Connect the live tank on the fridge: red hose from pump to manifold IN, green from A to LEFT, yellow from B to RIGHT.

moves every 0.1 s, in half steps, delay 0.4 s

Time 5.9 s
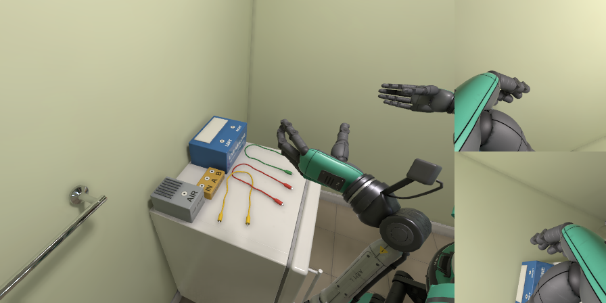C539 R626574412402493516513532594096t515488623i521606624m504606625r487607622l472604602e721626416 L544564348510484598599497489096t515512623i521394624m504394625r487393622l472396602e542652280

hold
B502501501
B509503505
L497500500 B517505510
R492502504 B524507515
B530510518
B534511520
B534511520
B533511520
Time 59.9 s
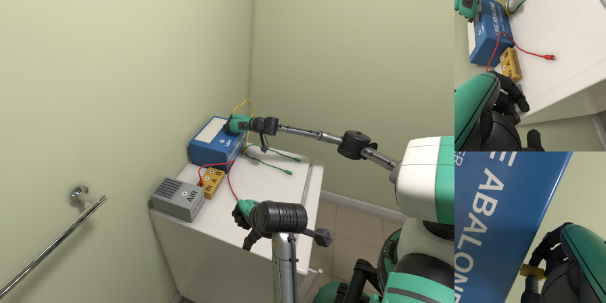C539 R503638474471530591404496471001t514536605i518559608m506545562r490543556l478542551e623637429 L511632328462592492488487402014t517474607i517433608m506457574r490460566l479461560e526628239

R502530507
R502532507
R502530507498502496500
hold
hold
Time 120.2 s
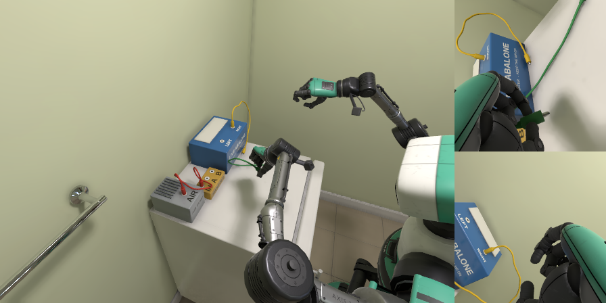C539 R568601446453574547414450493013t517527607i518567608m507544574r490540566l479539560e677628435 L527648402460591503490499400001t519465606i519442608m507455563r490458556l478458551e522605294

L421482523501490540500
L421484523501492540500
L424492522499492538500e511504530
L432500519499492538500e511506533
L447508516500492534500e508512530
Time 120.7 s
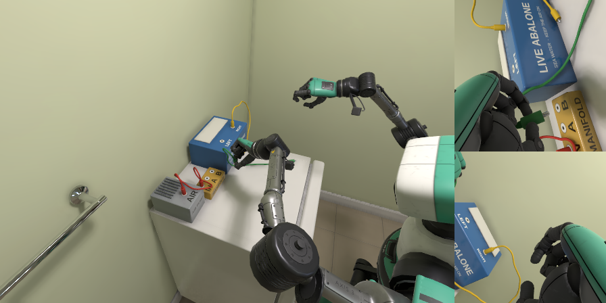C539 R568601446453574547414450493013t517527607i518567608m507544574r490540566l479539560e677629435 L503642408428570498501498400001t519465606i519442608m507455563r490458556l478458551e525602300

L464516512501494527500e507512526
L481520505502496520500t503475482i506525481r500499499
L493520502501498514500
hold
L500504500
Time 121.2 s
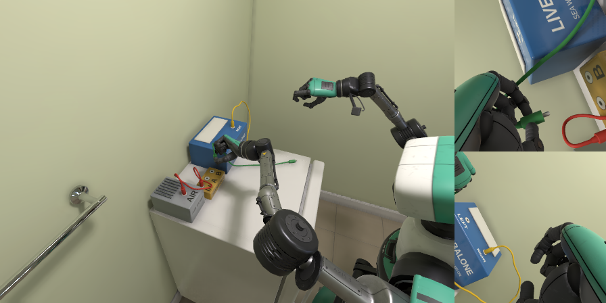C539 R568601446453574547414450493013t517527607i518567608m507544574r490540566l479539560e677629435 L485640413410543491509499400001t519465606i519442608m507455563r490458556l478458551e528604308

hold
hold
hold
hold
hold
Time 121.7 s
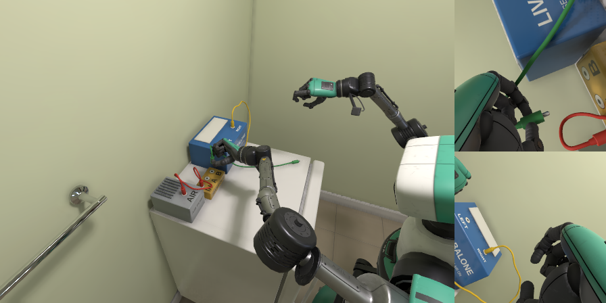C539 R568601446453574547414450493013t517527607i518567608m507544574r490540566l479539560e677629435 L483643413407536490511500401001t519465606i518442608m507455563r490457556l478458551e528605311

hold
hold
hold
hold
hold
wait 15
